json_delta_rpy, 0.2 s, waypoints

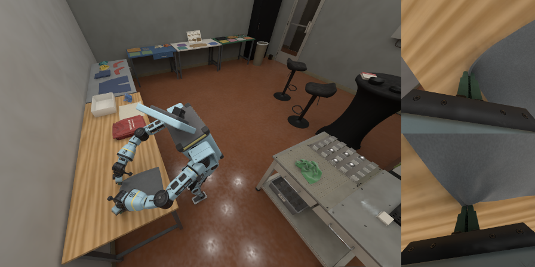R 681 -58 24, 35 0 -94, 8 100 3, 3. L 686 188 27, 36 -1 -93, -76 -58 -29, 2. Base. Camera 292 730 1187, -30 -62 -72, -90 44 0

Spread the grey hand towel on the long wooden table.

{"right": {"position": {"x": -0.7, "y": -0.3, "z": 1.0}, "rotation": {"roll": -0.2, "pitch": 0.4, "yaw": -0.1}, "grip": 0.05}, "left": {"position": {"x": -0.5, "y": 0.2, "z": 0.0}, "rotation": {"roll": 0.1, "pitch": -0.1, "yaw": 0.0}, "grip": 0.00}, "base": {"forward": 0.0, "left": 0.1, "turn_left": 0.0}}
